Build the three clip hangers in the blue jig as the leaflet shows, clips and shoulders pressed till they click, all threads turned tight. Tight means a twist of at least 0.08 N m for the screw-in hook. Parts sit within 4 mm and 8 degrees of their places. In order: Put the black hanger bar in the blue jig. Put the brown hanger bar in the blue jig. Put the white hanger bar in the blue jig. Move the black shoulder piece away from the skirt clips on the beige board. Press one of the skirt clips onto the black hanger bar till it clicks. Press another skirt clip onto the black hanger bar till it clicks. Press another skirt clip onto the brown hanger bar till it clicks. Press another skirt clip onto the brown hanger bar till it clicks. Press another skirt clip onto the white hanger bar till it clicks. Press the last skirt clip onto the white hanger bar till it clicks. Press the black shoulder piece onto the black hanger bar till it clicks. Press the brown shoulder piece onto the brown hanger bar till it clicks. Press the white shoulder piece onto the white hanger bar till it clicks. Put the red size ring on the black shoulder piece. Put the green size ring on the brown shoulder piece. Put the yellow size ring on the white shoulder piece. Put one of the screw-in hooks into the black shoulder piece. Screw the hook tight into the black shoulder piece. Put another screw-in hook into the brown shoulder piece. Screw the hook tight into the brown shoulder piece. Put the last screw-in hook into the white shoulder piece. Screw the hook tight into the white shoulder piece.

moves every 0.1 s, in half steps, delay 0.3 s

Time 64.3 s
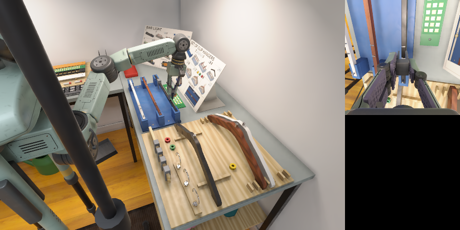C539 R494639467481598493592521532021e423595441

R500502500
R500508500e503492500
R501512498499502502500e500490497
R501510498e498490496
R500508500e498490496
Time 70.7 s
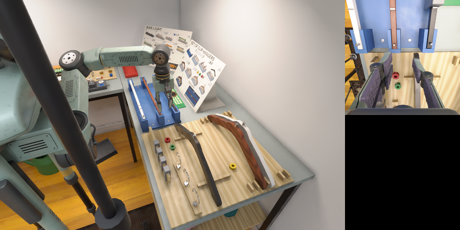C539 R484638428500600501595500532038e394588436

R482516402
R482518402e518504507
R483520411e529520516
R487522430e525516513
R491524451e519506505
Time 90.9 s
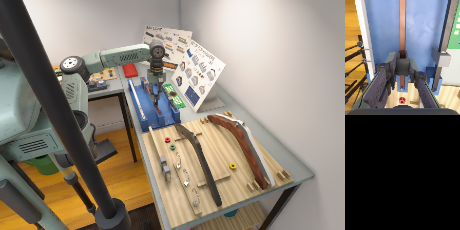C539 R472643458494600498594506532021e389595437

R500500500
hold
R500502500
R500518500
R500532500
R500534500
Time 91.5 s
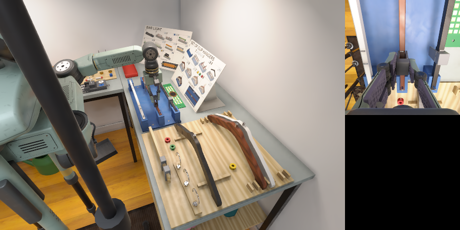C539 R471644458501600500595499532021e384596436

R500528500
R500524500
R500518500
R500516500
R500520500
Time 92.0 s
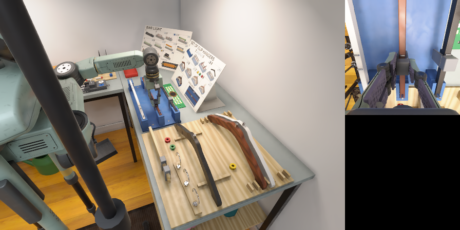C539 R471651458500600500595500532021e384600437

R500528500
R500536500
hold
hold
R500522500
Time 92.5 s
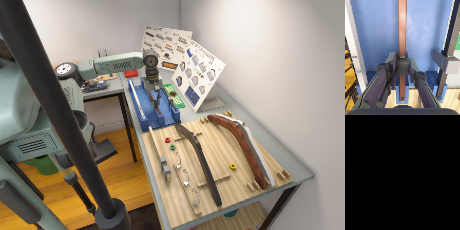C539 R471652458501600501595499533021e383600437

R500510500
R500500500
R500492500
R500490500500500500500
hold
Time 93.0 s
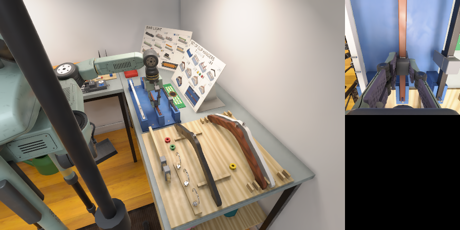C539 R471652458500600500595500533021e384600437

hold
hold
R500504500
R500510500
hold
R500502500500500500517
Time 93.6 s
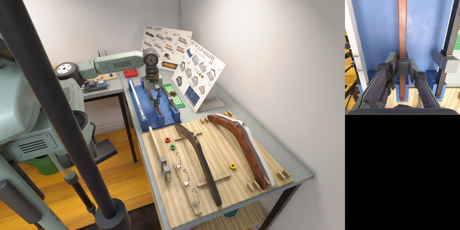C539 R471651458500600500595500532021e384600437

hold
hold
hold
hold
hold
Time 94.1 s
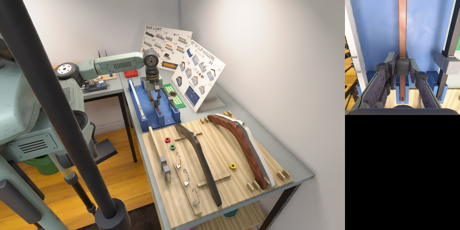C539 R471652458500600500595500532030e384600437

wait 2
R500476497
R502454488
R506450458
R511464426
R514476408
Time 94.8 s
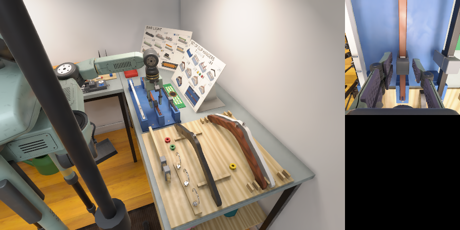C539 R471648458501600500595500532038e384598436

R513486402
R516492399e508476494
R516498399e514476496
R514500401e520478498
R514502401e530500511
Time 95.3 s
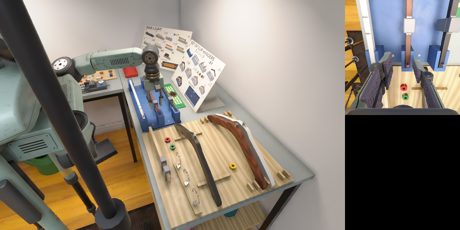C539 R474641436500600500595499533038e385591434

R514504401e542514519
R516506402e545502514
R516506399e553488508
R514506398e565502515
R514506401e572502513
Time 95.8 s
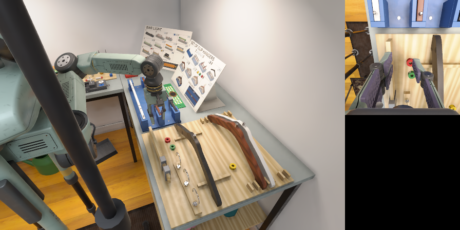C539 R478641409500600501595500533038e394589436

R516508405e582504510
R515510403e593506506
R512514406e597510502
R510516428e584520502
R508518452e558516499
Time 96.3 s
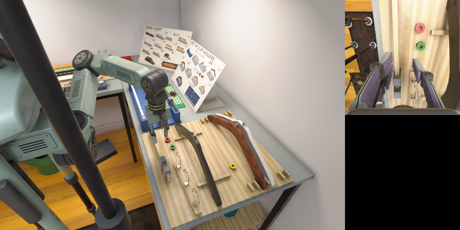C539 R482643381500600501595500533038e415588439

R505512475
hold
hold
hold
R500500500500502500500
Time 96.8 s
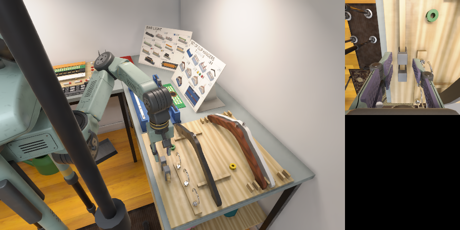C539 R484647367500600500595500533038e429590438

hold
R500510500
R500530500
R500540500500498500500
R502540501
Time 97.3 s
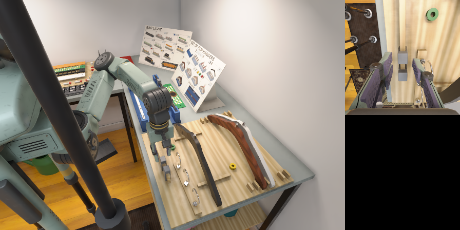C539 R484647367500600500595500532038e429591438

R500532500
R500518500
R500508500
hold
hold
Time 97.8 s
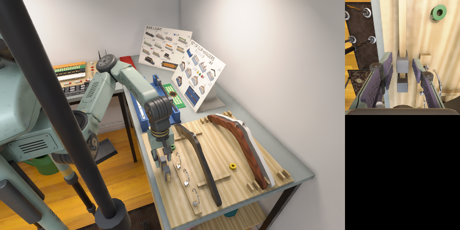C539 R484656367500600500595500533038e430594439

R500500500500500500462
hold
hold
hold
hold
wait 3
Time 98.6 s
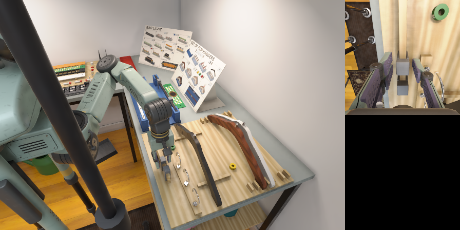C539 R484657367500600500595500533033e430594439

hold
hold
hold
hold
hold
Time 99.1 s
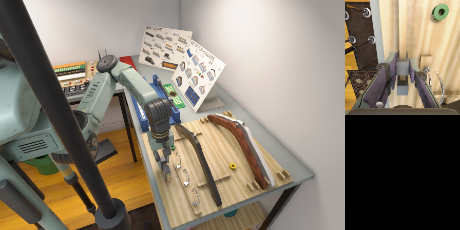C539 R484657367500600500595500533021e430594439

hold
R500476500
R500450500
R499438504
R495438512
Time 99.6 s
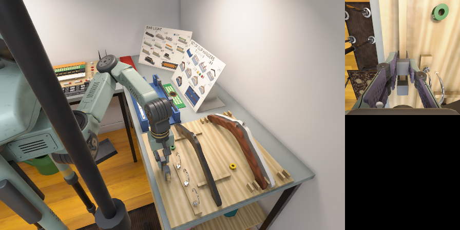C539 R484655367500600500595500532021e429593439

R484452544
R472468578
R467478597499500502500
R466484601499500504500e401524504
R465490603499500507500e401504491
